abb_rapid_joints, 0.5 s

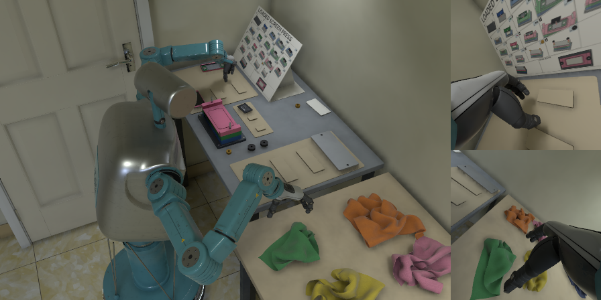R joints 140 84 -92 123 87 -86 39, 474 -370 194, 0 0 -100, 100 0 0, 96, tips 15 -12 123, 21 106 124, 4 106 125. L joints 105 87 -81 103 56 -85 72, 506 574 74, 0 0 -100, -54 -84 0, 51, tips 15 -14 125, 21 -80 125, 4 -80 126. Torso joints 155. Base. Camera 98 -1243 1318, 15 72 -68, 97 -23 -2
T_ROB_R: MoveAbsJ [140.0,83.9,-91.7,122.6,87.2,-86.1,38.8], vmax, fine, tool0;
T_ROB_R: g_MoveTo 96.0;
T_ROB_R: Set_thumb [15.0,-12.0,123.1];
T_ROB_R: Set_index [21.2,105.6,124.3];
T_ROB_R: Set_middle [4.0,106.3,125.3];
T_ROB_L: MoveAbsJ [104.7,87.3,-81.4,102.6,56.2,-85.2,71.8], vmax, fine, tool0;
T_ROB_L: g_MoveTo 51.3;
T_ROB_L: Set_thumb [15.0,-13.6,124.6];
T_ROB_L: Set_index [21.2,-79.7,125.3];
T_ROB_L: Set_middle [4.1,-80.2,125.5];
Set_torso [155.2];
Set_base [0.0,0.0,0.0];

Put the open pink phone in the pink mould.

T_ROB_L: MoveAbsJ [103.5,83.7,-82.3,77.4,52.9,-84.3,73.8], vmax, fine, tool0;
T_ROB_L: g_MoveTo 51.1;
T_ROB_L: Set_thumb [15.0,-13.5,124.6];
T_ROB_L: Set_index [21.2,-79.5,125.3];
T_ROB_L: Set_middle [4.8,-80.1,125.5];
Set_base [-0.2,-0.1,0.0];
